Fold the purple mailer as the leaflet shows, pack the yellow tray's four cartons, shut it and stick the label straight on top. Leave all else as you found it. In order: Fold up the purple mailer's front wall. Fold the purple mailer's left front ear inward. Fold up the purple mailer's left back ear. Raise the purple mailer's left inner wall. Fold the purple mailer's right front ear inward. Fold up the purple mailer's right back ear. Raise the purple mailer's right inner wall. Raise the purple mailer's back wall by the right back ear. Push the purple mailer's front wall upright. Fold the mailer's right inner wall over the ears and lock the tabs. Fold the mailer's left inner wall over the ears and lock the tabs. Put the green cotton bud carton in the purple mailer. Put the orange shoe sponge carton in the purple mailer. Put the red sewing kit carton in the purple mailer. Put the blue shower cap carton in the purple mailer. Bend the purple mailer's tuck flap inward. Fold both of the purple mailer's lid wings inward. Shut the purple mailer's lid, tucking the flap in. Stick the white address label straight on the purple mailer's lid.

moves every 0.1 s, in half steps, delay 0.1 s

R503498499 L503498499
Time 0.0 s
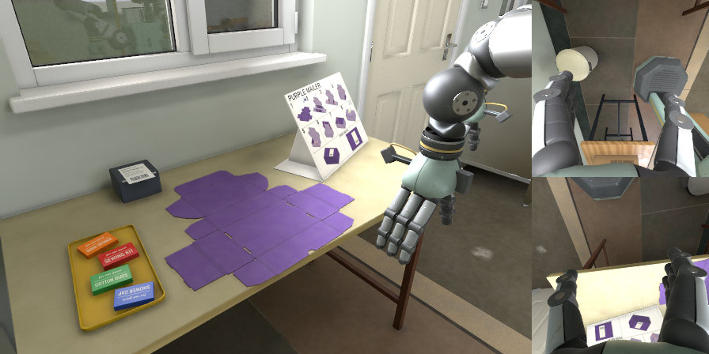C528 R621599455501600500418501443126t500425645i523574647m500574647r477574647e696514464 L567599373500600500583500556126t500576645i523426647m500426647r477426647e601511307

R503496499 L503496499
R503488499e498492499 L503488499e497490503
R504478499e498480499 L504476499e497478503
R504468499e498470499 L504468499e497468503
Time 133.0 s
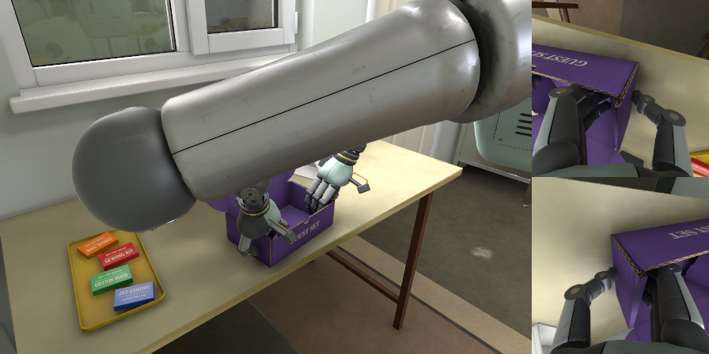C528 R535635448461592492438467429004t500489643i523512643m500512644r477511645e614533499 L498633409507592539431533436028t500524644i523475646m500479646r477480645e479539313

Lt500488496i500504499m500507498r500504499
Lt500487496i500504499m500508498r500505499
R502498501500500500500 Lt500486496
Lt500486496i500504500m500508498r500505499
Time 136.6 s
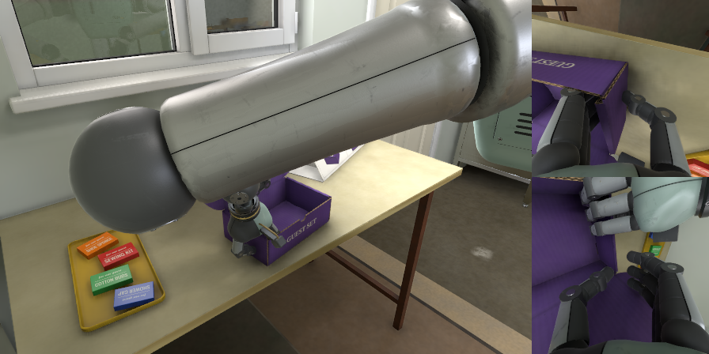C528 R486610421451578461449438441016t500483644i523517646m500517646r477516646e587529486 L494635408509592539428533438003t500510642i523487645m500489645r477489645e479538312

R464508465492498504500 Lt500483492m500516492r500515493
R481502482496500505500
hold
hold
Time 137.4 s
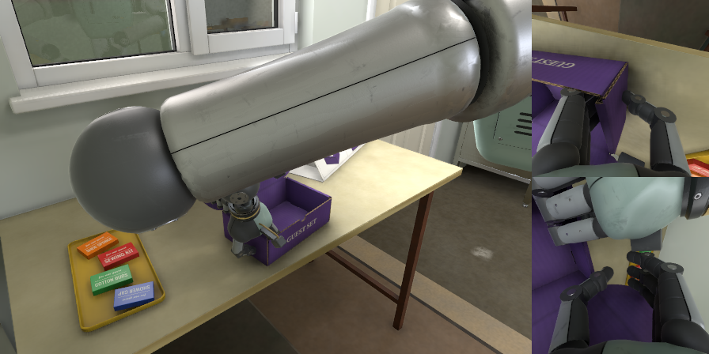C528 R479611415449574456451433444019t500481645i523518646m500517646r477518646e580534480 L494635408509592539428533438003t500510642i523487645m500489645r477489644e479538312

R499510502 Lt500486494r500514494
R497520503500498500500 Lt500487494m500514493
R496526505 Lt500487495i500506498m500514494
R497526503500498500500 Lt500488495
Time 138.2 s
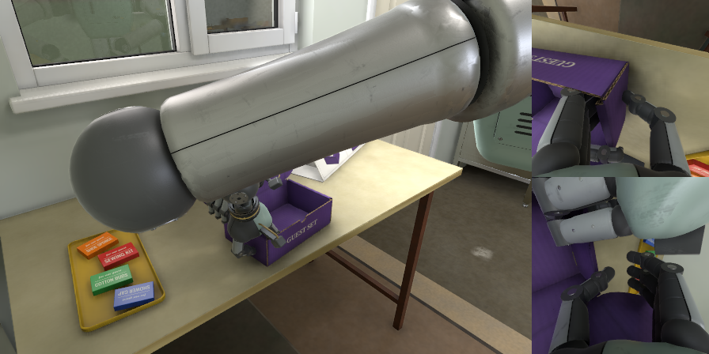C528 R477618415450574455452433443016t500484644i523518646m500517646r477518646e579538477 L494635408509592539429533438004t500510643i523488645m500489646r477489645e479538312

R505530504t500494501 L504506501
R506534502t500491503 L506508502
R506536502t500486504 L506510502
R506538502t500482506
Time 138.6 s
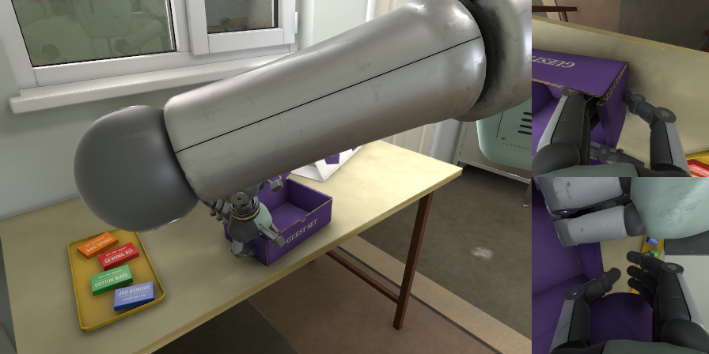C528 R477620416449574456452433443007t500492640i523518646m500517646r477518646e579539477 L494635408509592539428533438004t500510643i523488645m500489646r477489645e479538312

R506538502t500478507
Rt500475509 Lt500489496r500514493
Rt500471509 L507508505
R506534502t500468509
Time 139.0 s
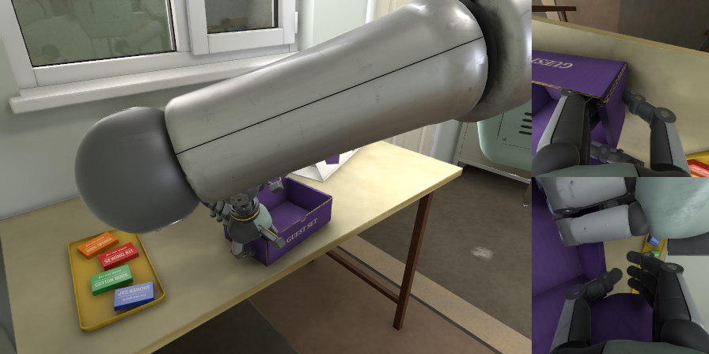C528 R477621416449574456452434442006t500494639i523518646m500517646r477518646e579540476 L493636408508592539428533438003t500510642i523487645m500489646r477489645e479539312

Rt500466509
Rt500464509
Rt500462508
R508536503t500461507 Lt500486494i500507497m500517491r500517491
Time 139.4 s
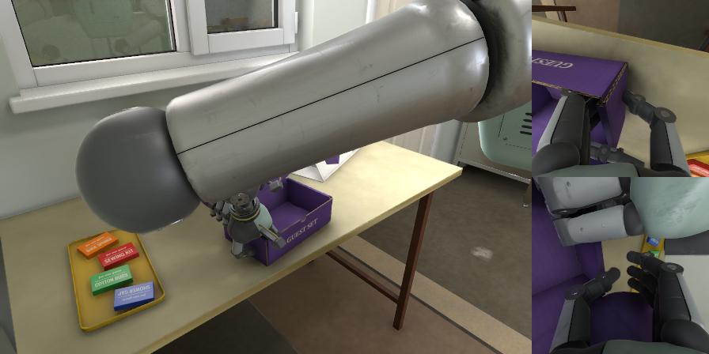C528 R477620416449574456452434442009t500491641i523518646m500517646r477518646e579540476 L493636408508592539428532438003t500510642i523487645m500489646r477489645e479539313

R507530505t500461507 Lt500485494i500508497r500518491
R507518505t500461506e503502503
R509502505t500461505 Lm500518491
R512482509t500464504
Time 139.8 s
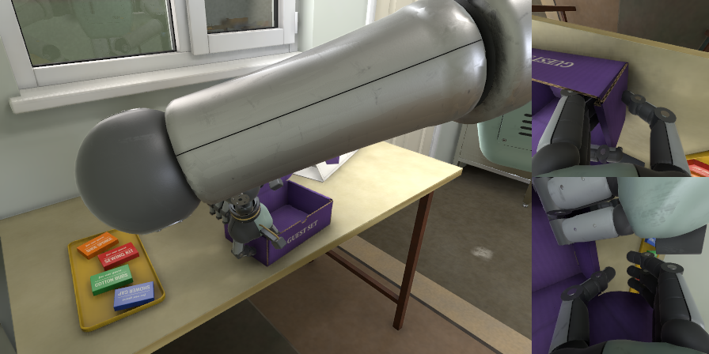C528 R477618416450575456452434442019t500481645i523518646m500517646r477518646e578538477 L494636408508592539428532439003t500509642i523487645m500489646r477488645e479539313

R520460516
R534444523t500480500 Lt500487495r500522488
R557444529t500490500 L501506496500498500500
R570454530t500514499 L506506502
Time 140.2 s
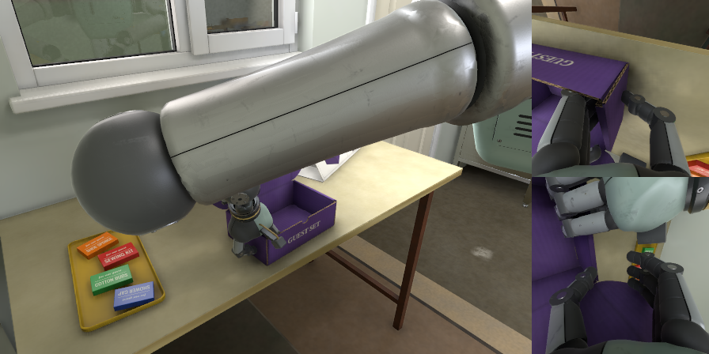C528 R482609419450574456452434443047t500453648i523518646m500517646r477518646e583533482 L494636409509592539428533439003t500509642i523488645m500488646r477487645e479539313

R580470531t500525497e569482549 L505504515500500500500
R579482529t500525497e566486541 L506504530500502500500
R561490520t500517497e551488529 L508502548502504501500
R538494512 L509500557502506501500
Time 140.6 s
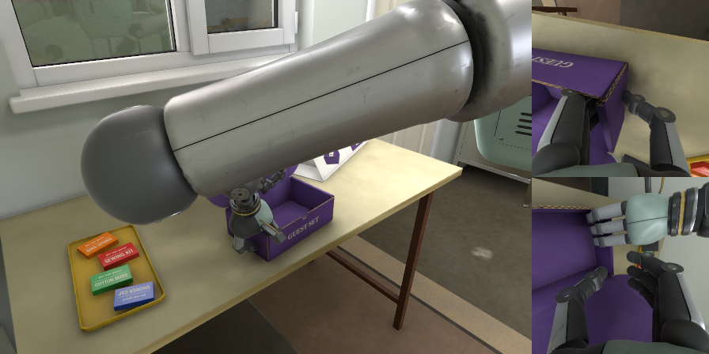C528 R498603426450574456452433443026t500474646i523518646m500517646r477518646e597529493 L494636413509592538427532440003t500509642i523488645m500488646r477488645e478539316

R517496506 L508500560502506501500
L506498553502506501500
L506498541
L506498525502502501500t500492497i500505498m500512494r500512494
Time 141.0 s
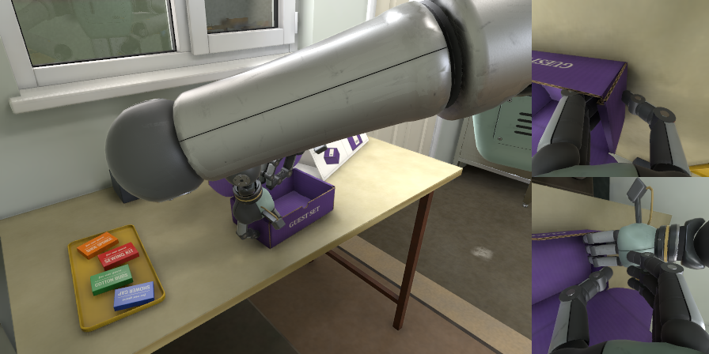C528 R501603427450574455452433443020t500480645i523518646m500517646r477518646e602528495 L495636425511592538425533443003t500509642i523487645m500489646r477489645e478541328

L505498510t500498499i500501499m500502499r500501499
Ri500502501 Lt500501500i500500499m500499500r500499500
L502498501502500501500i500499500r500499500
Ri500503502 L502498501t500501500m500500499
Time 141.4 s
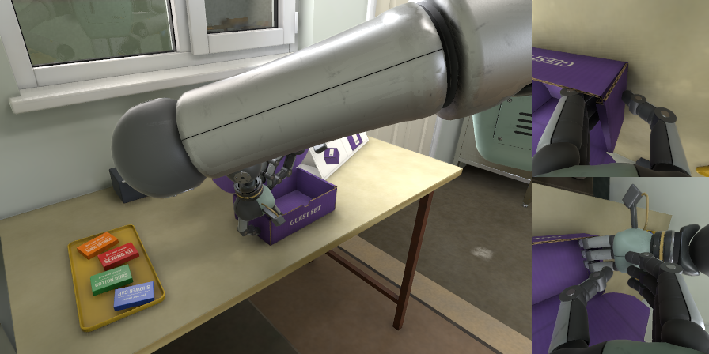C528 R501603427450574455452433443020t500480645i523516645m500517646r477518646e602528496 L496636427512592538424533444006t500511642i523486645m500487646r477486645e478541330

Ri500504502 Lt500501500i500498500m500499500r500500499
Lt500504500i500495500m500496500r500497500
Lt500510501i500491500m500491500r500493500
Ri500505502 Lt500512502i500489501m500493500r500491501
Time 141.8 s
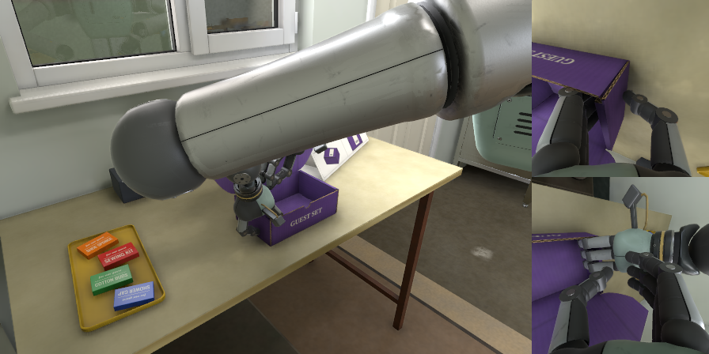C528 R501603427450574455452433443020t500480645i523516646m500517646r477518646e602528496 L496636427512591539424534444012t500513643i523484645m500484646r477484645e478542330

Lt500509502i500494501r500495501
Ri500505502 Li500498501
Ri500505502 Lt500502501i500501501
R504500499502498501500i500506501m500501500r500501500 L502492501r500501500
R515498501504494499500 L502476501i500501500
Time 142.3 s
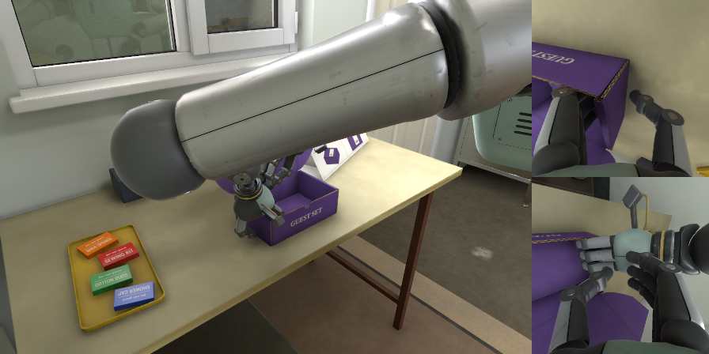C528 R502603427450574455452433443020t500480645i523517647m500517646r477518646e602528496 L496635427512591539424534444027t500523645i523476646m500478646r477477646e478542330

R528494506509488499500t500499500i500507501m500502500 L502454501t500501500m500499500r500499500
R543492511513480498500r500501500 L503428499r500499500
R553490517518474498500i500499500r500501500 L498420493t500503500i500498500m500497500r500497500e487456500
R560486517520472497500i500497499 L489430483495500502500t500503500i500497500m500497500r500497500
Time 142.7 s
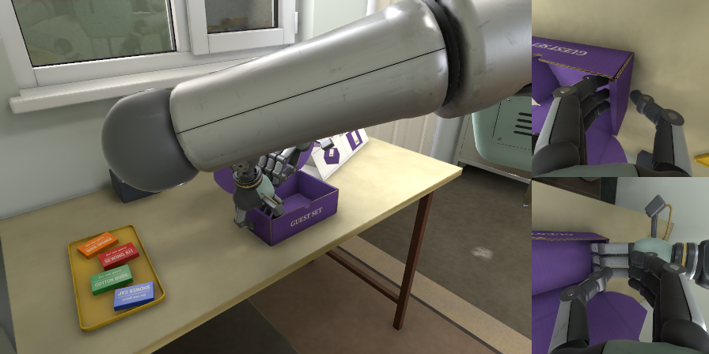C528 R507602429454577456457437435022t500479645i523523647m500519646r477519646e604525497 L496626427512591539424534444029t500524645i523477647m500478646r477477646e477538329

R561488518520472497500t500499500m500501500r500501500 L481454472493500502500t500503500
R560486517520470497500e514456507 L471474462490502503500t500505500i500496500m500495500r500496500
R560488517520470497500t500499500m500501500r500502500 L465490451489502502500t500503500i500498500m500498500r500498500
R560488516520470497500t500499500r500501500 L461496450490502505500t500505500i500495500m500495500r500495500
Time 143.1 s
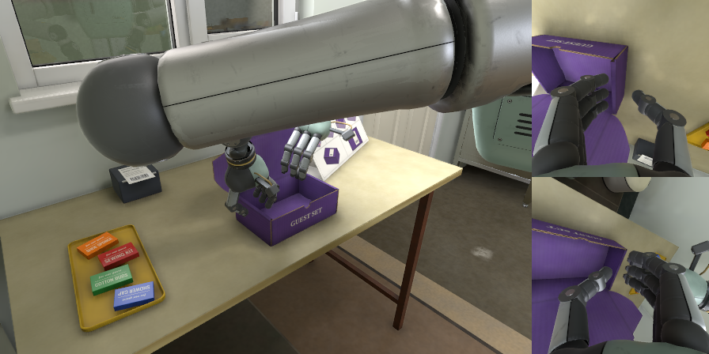C528 R520600433465584459473449418023t500479645i523521647m500520646r477520646e608516499 L492615421510593535423530443036t500527645i523474647m500474646r477474646e475530325

R560490516518472496500t500499500i500501500m500501500r500501500 L463498450490502505500t500502500i500498500m500498500r500498500
R560486517518472496500t500499500r500501500 L465496451490502503500t500505500i500495500m500495500r500495500
R561486518520470497500t500498500m500502500 L463496450488500504500t500502500i500498500m500498500r500498500
R560488516520470497500i500501500m500501500r500501500 L462498452488500504500t500505500i500495500m500495500r500495500
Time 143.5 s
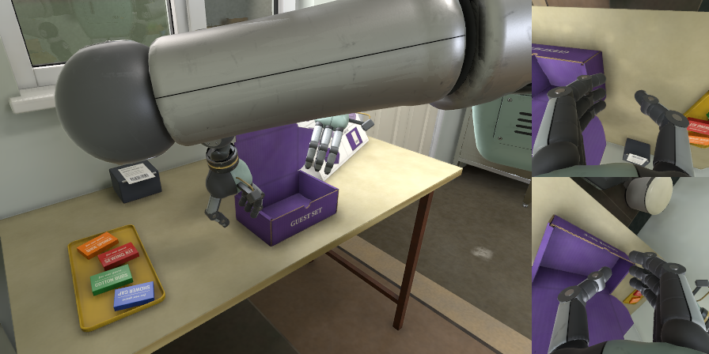C528 R533597438475590466491463408025t500478645i523521647m500521646r477521646e612509501 L483615410508596528422523442043t500531645i523470647m500470646r477470647e475527319

R560488516520470497500i500501500m500501500r500501500e513464500 L460498451490502505500t500502500i500498500m500498500r500498500
R560488516520472497500r500501500 L463496450490502505500t500505500i500495500m500495500r500495500
R560488516520472497500t500499500i500501500m500501500r500501500 L463494450490502503500t500502500i500498500m500498500r500498500
R558488515518472496500r500501500 L462496452490502503500t500505500i500495500m500495500r500495500
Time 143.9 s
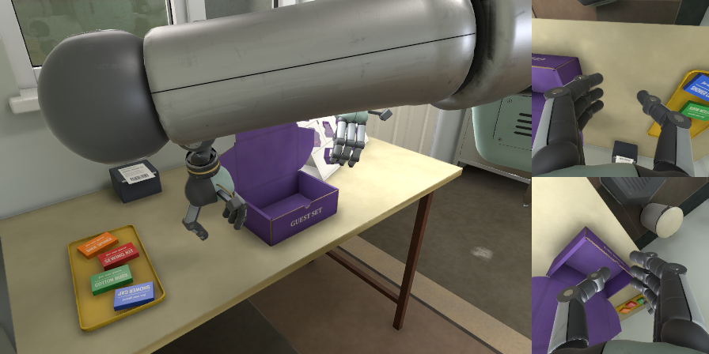C528 R546595442483595476512477403028t500476645i523522647m500522646r477522646e616502501 L474615399506598519421516441051t500535645i523466647m500466646r477466647e475524315

R554490515517474495500 L463498450488502504500t500502500i500498500m500498500r500498500
R541492511513482498500 L465496451488502504500t500505500i500495500m500495500r500495500e499486496
R525496507509490499500 L462496452490500505500t500503500i500498500m500498500r500498500e500486494
R512498502 L462496452490500505500t500505500i500495500m500496500r500495500e501492492
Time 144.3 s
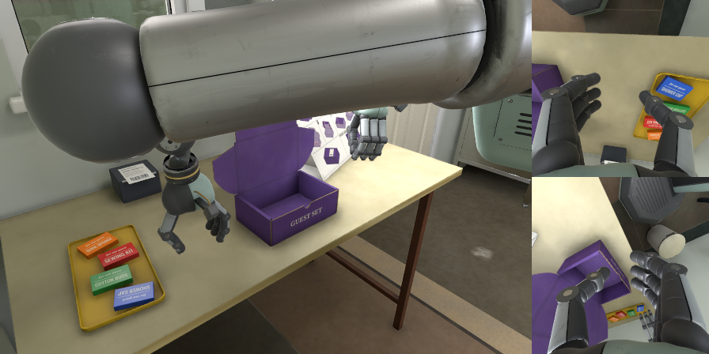C528 R557593446488598485530489405029t500475645i523523647m500523646r477523647e620497501 L466614388504599511419510442058t500538645i523463647m500463646r477463646e476522311

L465498451490502505500t500502500i500498500m500498500r500498500e500490494
R501498498500498500500 L464496453490502505500t500505500i500496500m500495500r500496500e500480494
L468496459490502503500t500508500i500493500m500493500r500493500e497476501
L477498468493502502500t500511500i500490500m500490500r500490500e500482500
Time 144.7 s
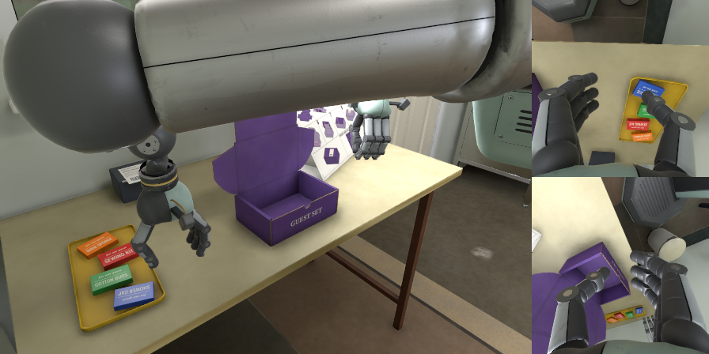C528 R559593446489598486532491406029t500475645i523523647m500523646r477523647e620496501 L457614377501600504419503442065t500542645i523459647m500459646r477459647e476519308

L488496481495500502500t500510500i500491500m500491500r500491500
L495496492
hold
hold
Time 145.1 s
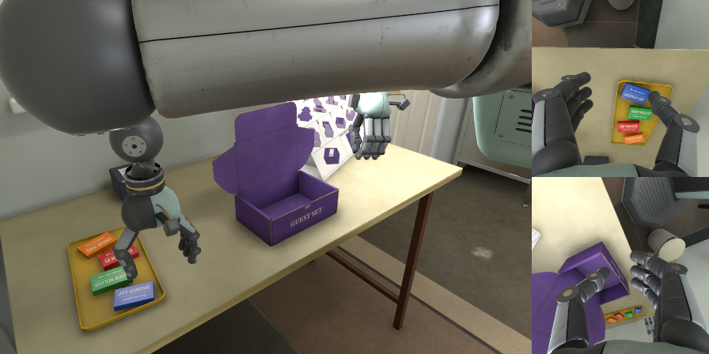C528 R559593446489598486532491406029t500475645i523523647m500523646r477523647e619496501 L453614372500600500418500443085t500552645i523449647m500449647r477449647e476516308

hold
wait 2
R506498502
hold
hold
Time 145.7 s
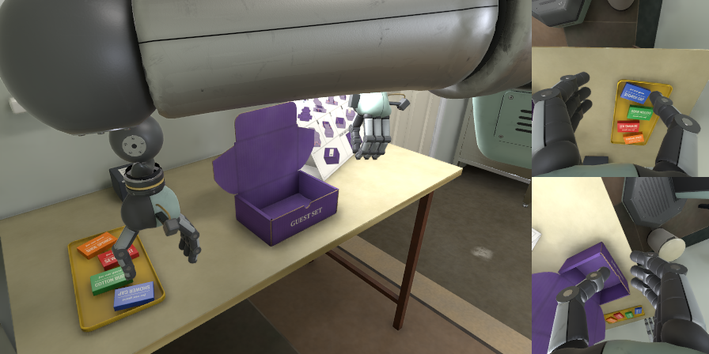C528 R559593446489598486532491406029t500475645i523523647m500523646r477523647e620496501 L453614372500600500418500443088t500554645i523448647m500448646r477448647e476516308

R503500499
L503498499
hold
B505499495
B516497486
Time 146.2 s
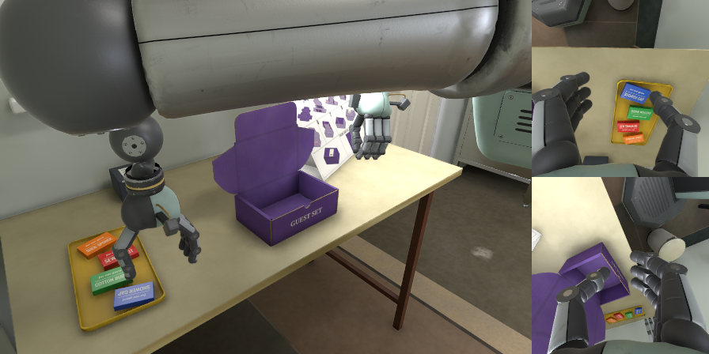C528 R559593446489598486532491406029t500475645i523523647m500523646r477523647e620497501 L453613372500600500418500443088t500554645i523448647m500448646r477448647e476516308

B529494475
B538491467
B542490463
B541490464
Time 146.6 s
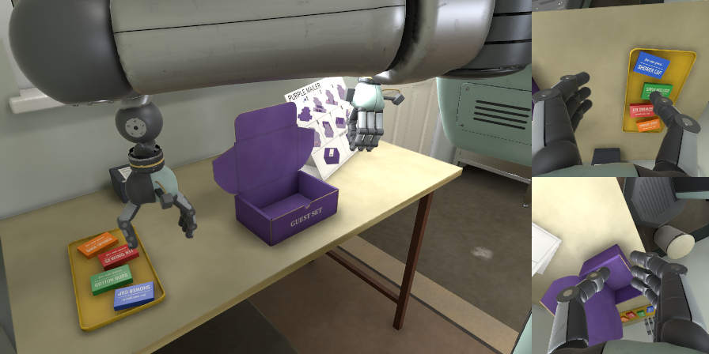C528 R558593461488598487524491403029t500475645i523523647m500523646r477523647e623497510 L446614397500600500414500450088t500554645i523448647m500448646r477448647e466516327

B537491468
B526494476
B514497486
hold
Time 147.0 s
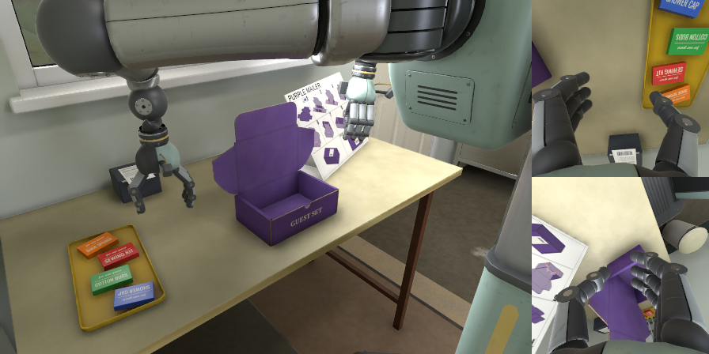C528 R559593479487598488515490402029t500475645i523523647m500523646r477523647e628496521 L442614424500600499410499457088t500554645i523448647m500448646r477448647e454516354

hold
hold
hold
hold
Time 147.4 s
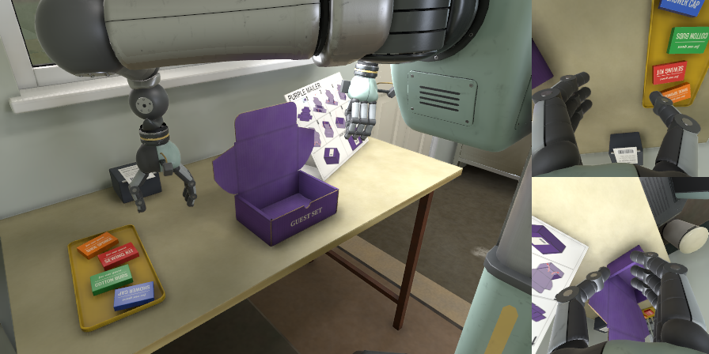C528 R559592477487598489515491402029t500475645i523523647m500523646r477523647e629496522 L442613422500600500410500457088t500554645i523448647m500448646r477448647e453516355

hold
hold
hold
hold
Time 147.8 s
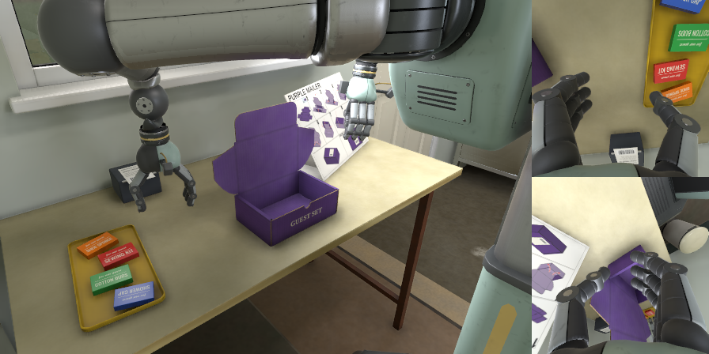C528 R559593478487598488515490402029t500475645i523523647m500523646r477523647e628497522 L442614424500600500409500458088t500554645i523448647m500448646r477448647e453516356

L503498499
L496502494
L486506480
L470512459
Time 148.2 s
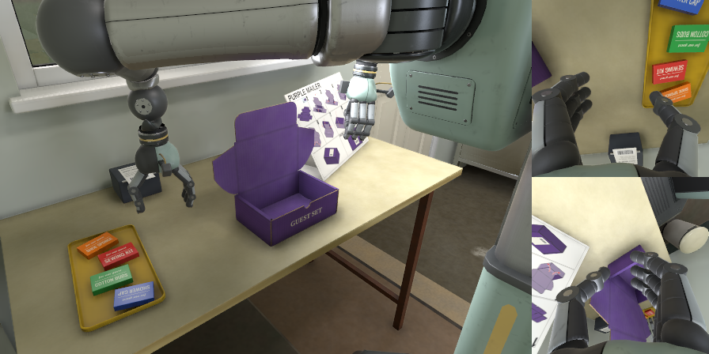C528 R559593478487598488515491402029t500475645i523523647m500523646r477523647e628497522 L441614422500600500409500457088t500554645i523448647m500448646r477448647e453516356

L454520440
L443526428
L440528425
L440526425500500500500
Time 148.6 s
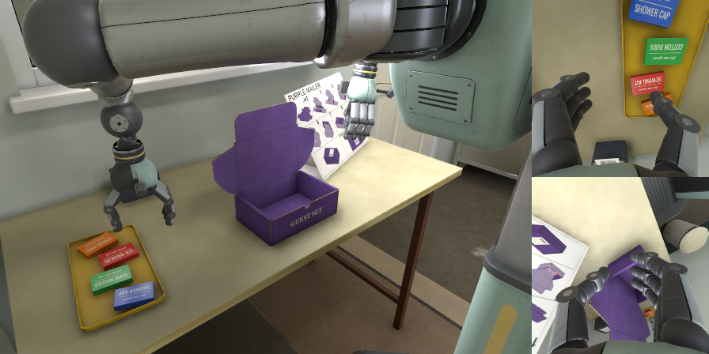C528 R559593478487598488515491402029t500475645i523523647m500523646r477523647e628497522 L430619409500600500410500457088t500554645i523448647m500448646r477448647e454518348

L441526427
L451522437
L466516453
L480506473
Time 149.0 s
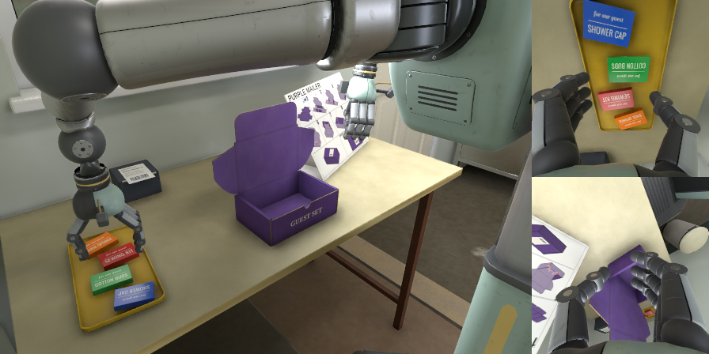C528 R559593478487598488515491402029t500475645i523523647m500523646r477523647e629497522 L418625394500600500409500458088t500554645i523448647m500448646r477448647e456519341

L493500489
hold
L504498499500500500500
hold
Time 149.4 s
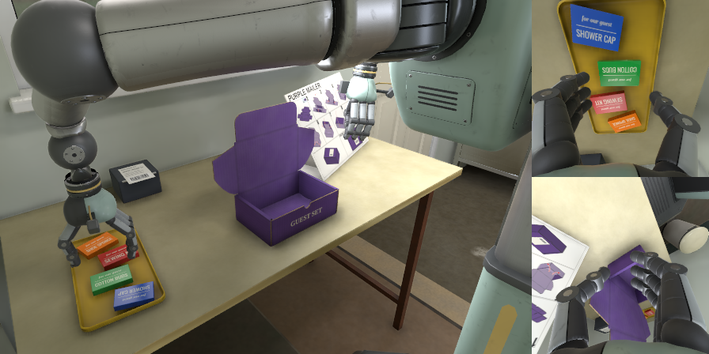C528 R559593478487598488515491402029t500475645i523523647m500523646r477523647e629497522 L416626392500600500409500458088t500554645i523448647m500448646r477448647e456520340

hold
L505512498500496500500t500502500i500498500m500498500r500498500
L507526494500492500500e498504510
L508542490500490500500i500498500r500498500
L508550490503490499500
